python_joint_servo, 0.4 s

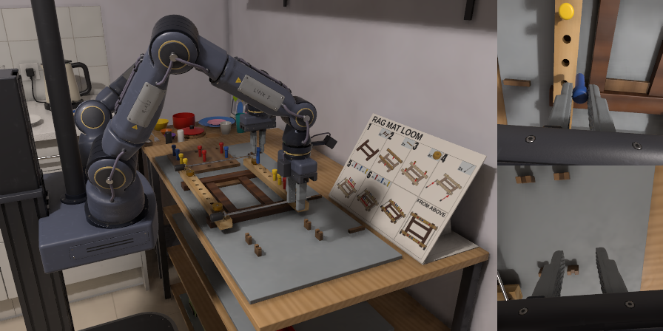R joints 16 24 -2 93 -22 58 -7, 460 -380 153, 0 0 -100, 0 -100 0, 35. L joints -7 55 27 72 -42 73 -46, 549 28 143, -1 0 -100, -100 0 1, 17. Torso joints 514. Base. Camera -33 -1215 645, 37 85 -38, 91 -41 -1
right.servo_j([0.288, 0.421, -0.030, 1.621, -0.381, 1.015, -0.127])
right.gripper.move(0.035)
left.servo_j([-0.126, 0.954, 0.472, 1.252, -0.734, 1.272, -0.803])
left.gripper.move(0.017)
torso.move(0.514)
base.move(0.000, 0.000, 0.000)

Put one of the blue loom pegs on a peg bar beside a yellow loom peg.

right.servo_j([0.288, 0.421, -0.030, 1.621, -0.380, 1.015, -0.128])
left.servo_j([-0.222, 1.094, 0.453, 1.060, -0.741, 1.311, -0.798])
left.gripper.move(0.013)
